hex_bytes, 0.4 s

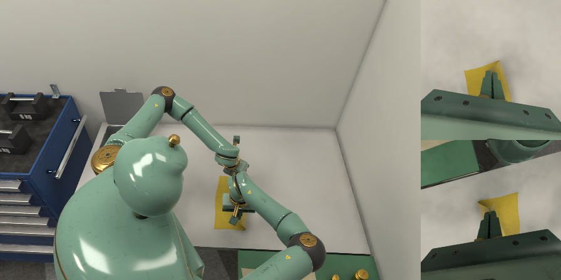R 88 1045 590, 0 100 6, -100 0 6, 2. L 97 1039 792, 23 90 36, 85 0 -53, 2. Base. Camera 1131, -1 74 68, 100 1 0

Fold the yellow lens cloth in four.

7E990991B800800800FFF7356FF8DC800800800FFF800800800
